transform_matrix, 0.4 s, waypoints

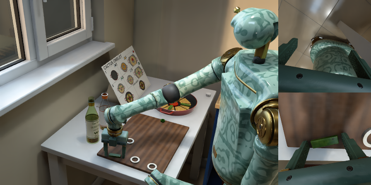R 556 -134 787, 0 -1 -100, -99 14 -1, 70. L 377 165 709, 0 0 -100, 0 -100 0, 110. Base. Camera 442 931 1662, 1 -89 -46, -100 -4 4
right matrix: -0.136 -0.991 0.004 0.556 -0.991 0.136 -0.011 -0.134 0.010 -0.005 -1.000 0.787; gripper: 0.070
left matrix: 1.000 0.000 -0.001 0.377 0.000 -1.000 0.000 0.165 -0.001 0.000 -1.000 0.709; gripper: 0.110
base: 0.000 0.000 0.000

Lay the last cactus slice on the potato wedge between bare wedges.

right matrix: -0.134 -0.991 0.006 0.556 -0.991 0.134 -0.008 -0.134 0.007 -0.007 -1.000 0.788; gripper: 0.058
left matrix: 1.000 0.000 0.000 0.377 0.000 -1.000 0.001 0.165 0.000 -0.001 -1.000 0.709
base: 0.000 0.000 0.001
